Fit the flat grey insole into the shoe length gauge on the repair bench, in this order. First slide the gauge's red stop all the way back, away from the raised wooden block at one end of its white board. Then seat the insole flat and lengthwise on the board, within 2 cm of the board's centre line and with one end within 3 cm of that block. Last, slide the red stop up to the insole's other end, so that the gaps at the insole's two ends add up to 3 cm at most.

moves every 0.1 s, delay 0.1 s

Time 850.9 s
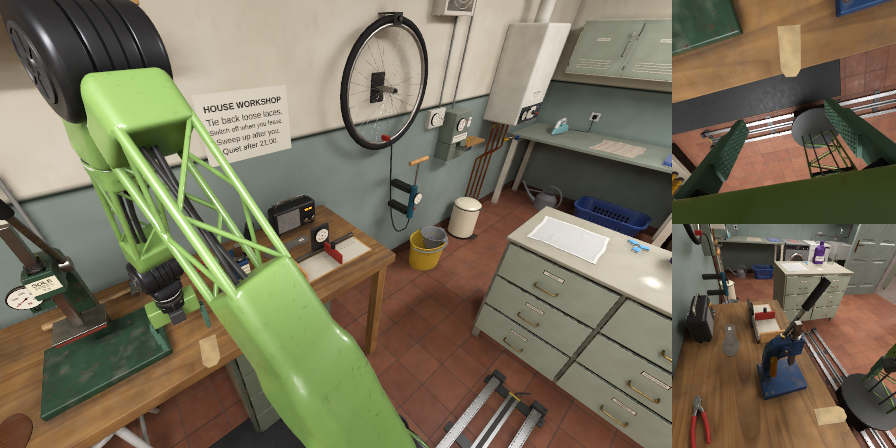C534 R395678372500600500578500563104e429507348

hold
R506499503500503500500
R514497508500506500500
R525495514500510500500
R533494519500515500500
R538493521500517500500
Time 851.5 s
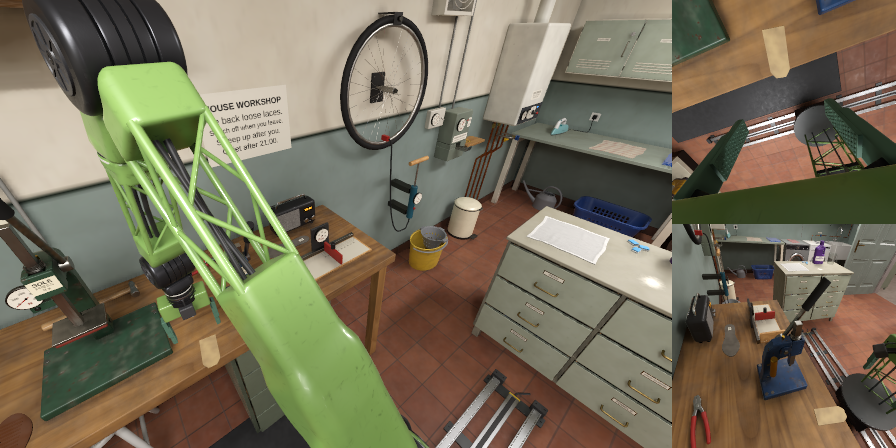C534 R403677377500600500585500553104e433505350

R539493521500517500500
R534494519500515500500
R527495515500512500500
R517497509500507499500
hold
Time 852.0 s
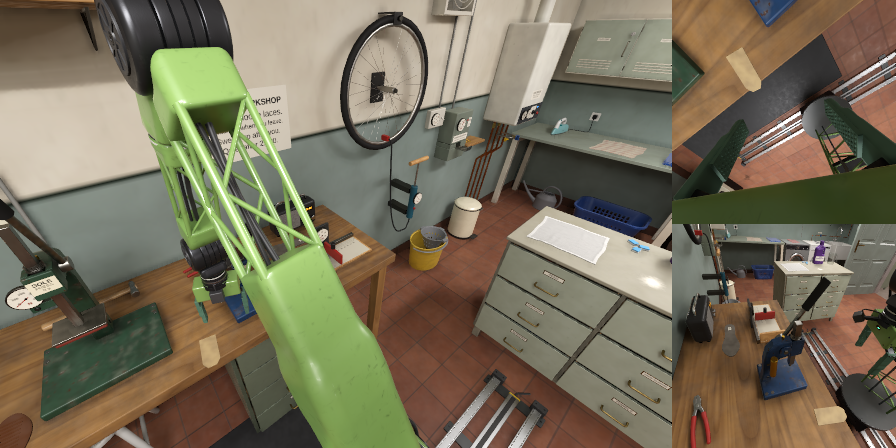C534 R421673386499600500596501528104e447501358

hold
R500500500500500500500
hold
hold
B500500495
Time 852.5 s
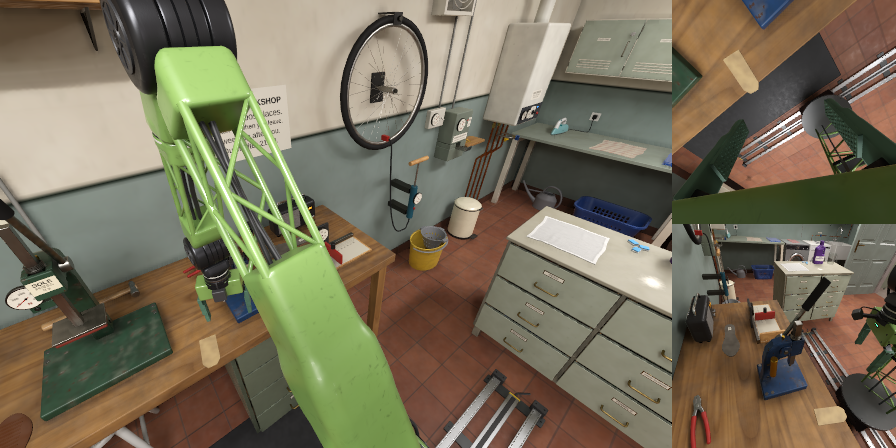C534 R421673387500600500596500527104e448501358

B500500484
B500500468
B500500453
B500500441
B500500433
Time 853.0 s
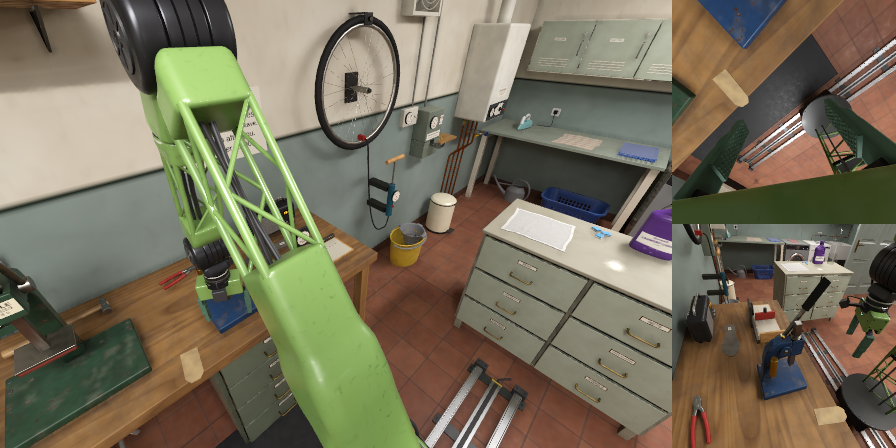C534 R421673387500600500596500527104e446501356

B500500430
B500500431
B500500436
B500500445
B500500457
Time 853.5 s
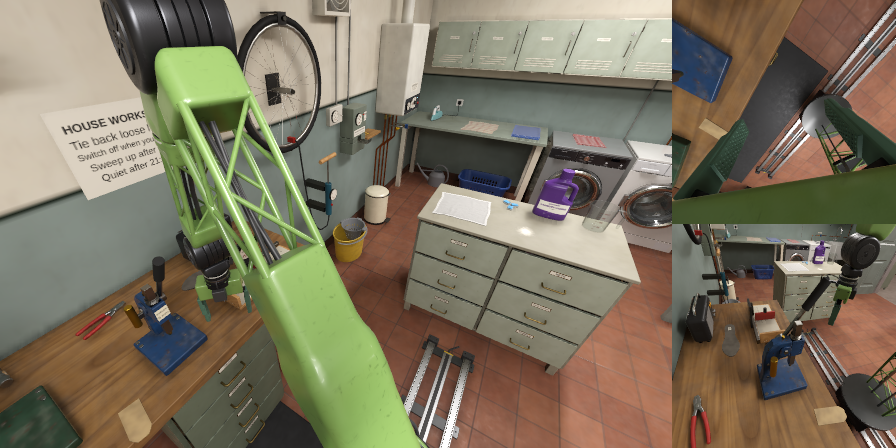C534 R421673387500600500596500527104e446501356

B500500472
B500500487
hold
hold
hold
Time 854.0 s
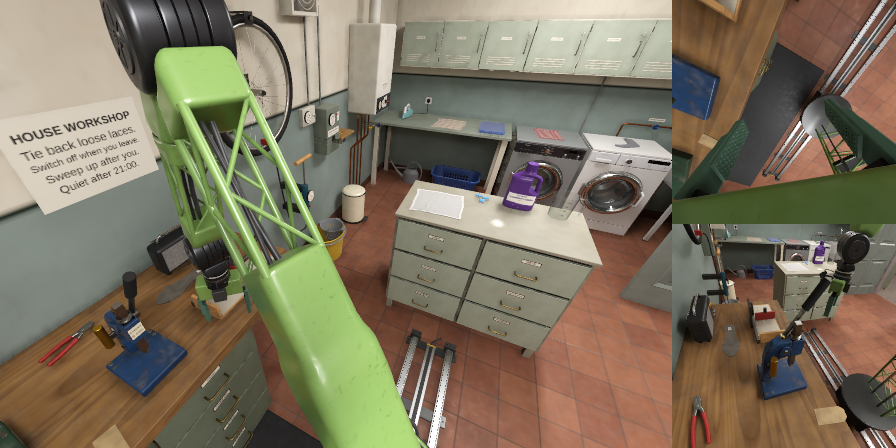C534 R421673387500600500596500527104e448501358

hold
R497503512500503500496
R493507525500506500488
R490512538500509500500
R488513545500511500492
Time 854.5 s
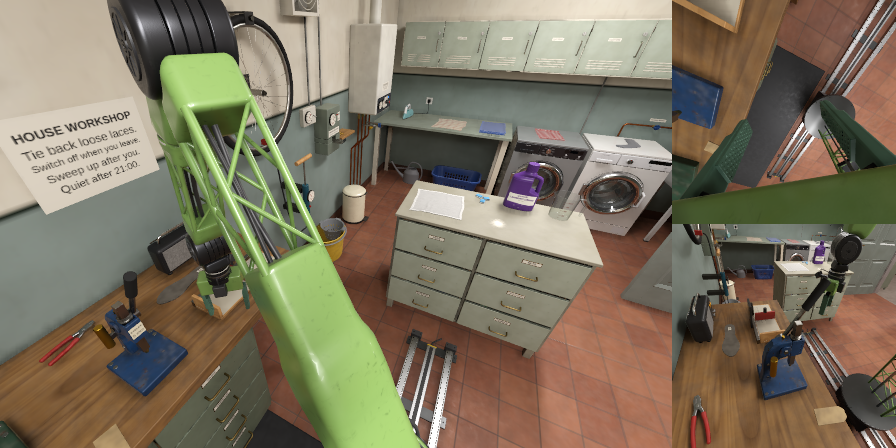C534 R419675394500600500598500522092e448503361

R487514549500512500500
R486515550501512500492
R486515550501512500500
R487515549500512500492
R487515549500512501500
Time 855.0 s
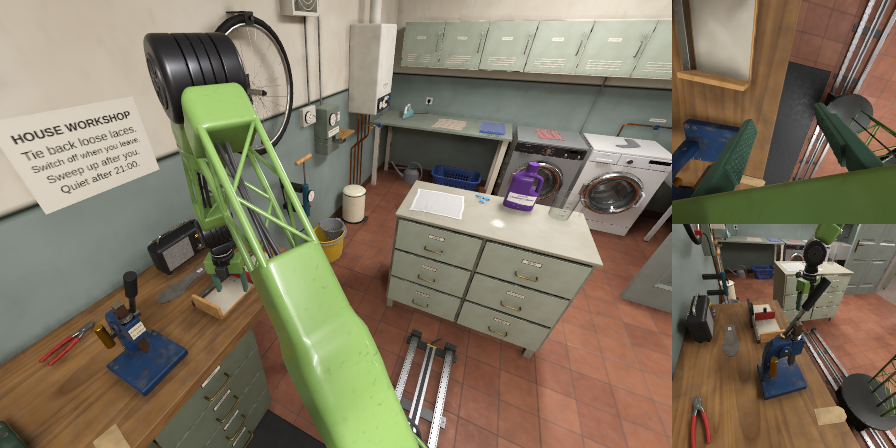C534 R412683421500600499600500499075e445516377

R487514550501512501492
R487514550501512500500
R487515549501512500492
R487515549501512500500
R486514549501512500491
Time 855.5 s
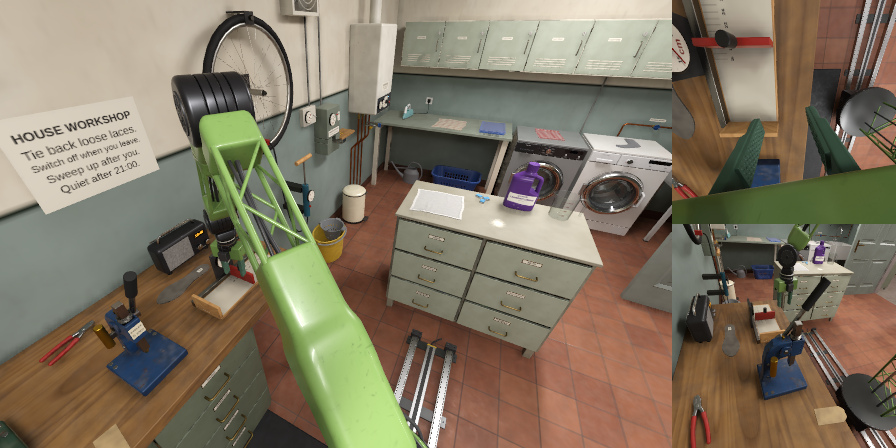C534 R406690445500600499598500478055e442531393

R486514549501512500500
R487514548500512501495
R489512541500510501500
R492509530501507500500
R495504516
